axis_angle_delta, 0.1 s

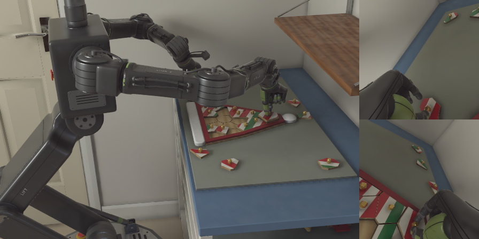R 626 -69 50, 0 0 -100, 69 72 0, 1, tips 15 34 124, 16 56 125, 7 45 62, -11 42 56, -22 42 51. L 437 213 56, -1 0 -100, -63 -77 0, 12, tips 15 -28 124, 15 -66 126, 7 -43 74, -10 -41 66, -21 -39 60. Base. Camera -10 -1425 757, 20 87 -44, 97 -25 -4

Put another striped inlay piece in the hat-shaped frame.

right position: 0.0 0.1 -0.1; rotation: -0.05 0.19 0.98 0.3; gripper: 0.0; thumb: 0.1 1.3 -0.4; index: 0.2 -1.3 -0.5; middle: 0.0 0.0 0.0; ring: 0.0 0.0 0.0; little: 0.1 0.0 0.1
left position: -0.1 0.0 -0.2; gripper: 1.2; thumb: 0.0 0.0 0.0; index: 0.1 0.0 0.0; middle: 0.0 0.0 0.0; ring: 0.0 0.0 0.0; little: 0.0 0.0 0.0
base: 0.0 0.0 0.0
